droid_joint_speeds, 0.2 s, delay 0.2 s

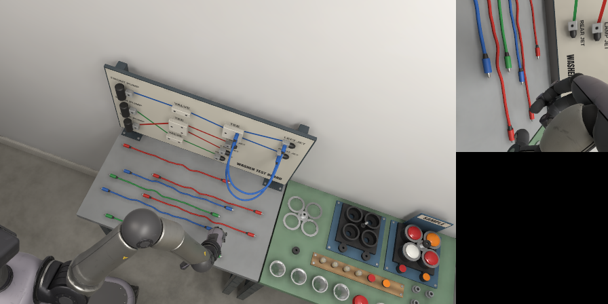R joints 149 30 -62 117 -70 41 0, 297 -531 110, 2 -44 -90, 99 14 -4, 13, tips 14 21 91, 14 57 92, 5 37 62, -8 34 56. Torso joints 844. Base. Camera -23 -455 1443, 45 -3 -89, 15 -98 11

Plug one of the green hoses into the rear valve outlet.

[-0.30, -0.13, 0.48, 0.02, 0.95, -0.33, -0.28, 0.83, 0.000, 0.000, 0.000, 0.000, 0.000, 0.000, 0.000, 0.000, 0.000, 0.000, 0.000, 0.000, 0.000, 0.000, 0.000, 0.00]
